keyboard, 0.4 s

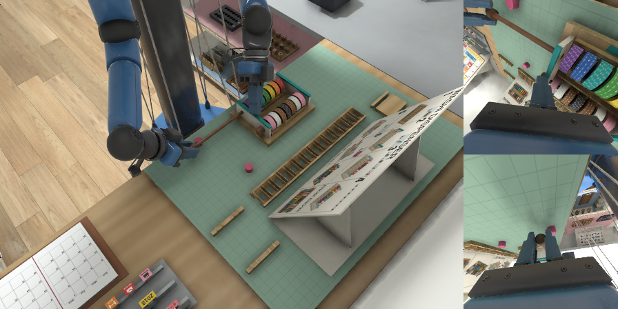R -147 778 538, 47 76 44, -67 -1 74, 21. L 27 738 635, -4 74 -67, 62 55 56, 0. Base. Camera 832, -4 83 55, 100 5 0

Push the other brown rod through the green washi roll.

R> d4 r1 w3 x21
